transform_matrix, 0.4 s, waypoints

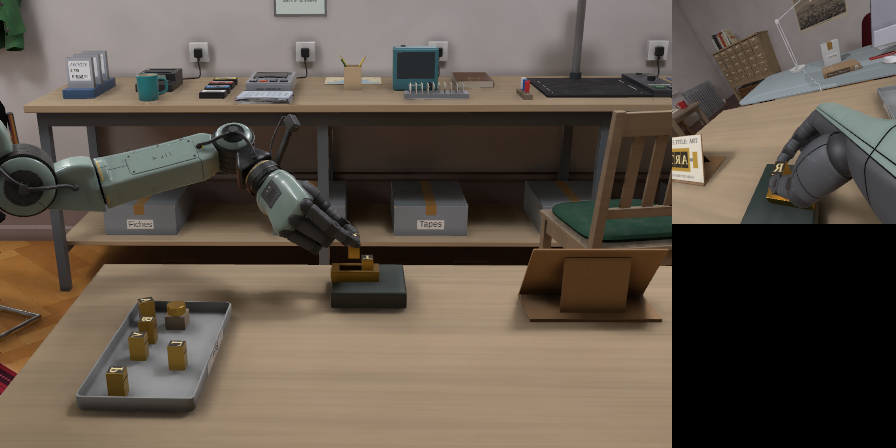R 809 101 101, 82 0 -57, 0 -100 0, 6, tips 20 38 148, 22 73 150, 8 54 76, -13 52 68. Base. Camera 825 -1101 550, -3 94 -33, 100 3 -1
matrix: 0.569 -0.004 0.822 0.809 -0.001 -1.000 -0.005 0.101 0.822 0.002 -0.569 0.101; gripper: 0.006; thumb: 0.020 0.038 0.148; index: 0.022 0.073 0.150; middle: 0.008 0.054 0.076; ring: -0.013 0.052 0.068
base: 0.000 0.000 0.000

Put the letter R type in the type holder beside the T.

matrix: 0.566 -0.014 0.824 0.809 0.003 -1.000 -0.019 0.101 0.824 0.013 -0.566 0.079; gripper: 0.000; thumb: 0.023 0.056 0.143; index: 0.024 0.056 0.144
